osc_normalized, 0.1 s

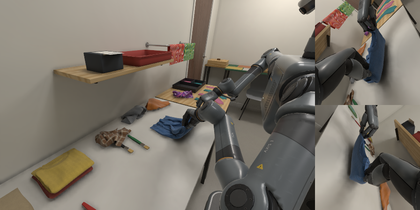R 412 -174 894, 38 -1 -93, 49 85 19, 0, tips 15 39 124, 24 50 125, 6 50 126, -13 47 121. L 415 49 894, 37 0 -93, -49 85 -20, 0, tips 15 -41 124, 24 -53 126, 6 -51 126, -13 -47 121. Base. Camera 232 672 1317, 47 -77 -43, -85 -53 2

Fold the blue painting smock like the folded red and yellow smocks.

[-0.045, 0.003, -0.044, 0.000, 0.000, 0.000, 1.00, 0.000, 0.000, 0.000, 0.000, 0.000, 0.000, 0.000, 0.000, 0.000, 0.000, 0.000, 0.000, -0.047, -0.002, -0.044, 0.003, 0.006, 0.001, 1.00, 0.000, 0.000, 0.000, 0.000, 0.000, 0.000, 0.000, 0.000, 0.000, 0.000, 0.000, 0.000, 0.000, 0.000, 0.000]
